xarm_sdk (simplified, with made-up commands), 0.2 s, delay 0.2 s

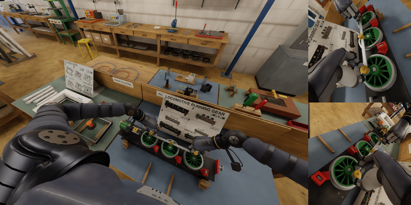R 385 -94 159, 0 0 -100, -30 96 0, 18, tips 15 30 124, 24 63 125, 6 63 124, -10 41 57, -22 41 51. L 385 190 159, 1 1 -100, -31 95 0, 15, tips 15 -34 124, 22 -68 127, 6 -60 124, -10 -41 58, -21 -40 52. Base. Camera 124 36 771, 60 30 -74, 45 -89 0
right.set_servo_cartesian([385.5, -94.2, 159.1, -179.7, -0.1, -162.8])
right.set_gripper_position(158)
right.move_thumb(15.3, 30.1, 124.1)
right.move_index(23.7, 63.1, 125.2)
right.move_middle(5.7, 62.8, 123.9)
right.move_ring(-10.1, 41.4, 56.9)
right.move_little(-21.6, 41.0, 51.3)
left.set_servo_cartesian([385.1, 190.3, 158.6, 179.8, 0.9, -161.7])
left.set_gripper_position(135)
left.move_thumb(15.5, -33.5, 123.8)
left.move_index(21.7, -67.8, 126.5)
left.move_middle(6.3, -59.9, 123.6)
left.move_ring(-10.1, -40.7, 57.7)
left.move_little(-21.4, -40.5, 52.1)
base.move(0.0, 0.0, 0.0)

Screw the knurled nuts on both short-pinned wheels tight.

right.set_servo_cartesian([383.6, -93.4, 159.5, -179.7, 0.3, -199.3])
right.set_gripper_position(23)
right.move_thumb(15.5, 45.2, 119.0)
right.move_index(22.7, 54.5, 122.2)
right.move_middle(5.8, 58.0, 121.9)
right.move_ring(-10.2, 43.7, 55.6)
right.move_little(-21.3, 41.1, 51.2)
left.set_servo_cartesian([376.9, 187.9, 158.0, 179.5, -0.1, -199.1])
left.set_gripper_position(122)
left.move_thumb(15.4, -30.5, 125.1)
left.move_index(23.6, -62.3, 125.5)
left.move_middle(6.3, -62.8, 125.7)
left.move_ring(-9.8, -40.2, 64.8)
left.move_little(-20.6, -39.1, 58.6)
base.move(0.1, 0.0, 0.0)
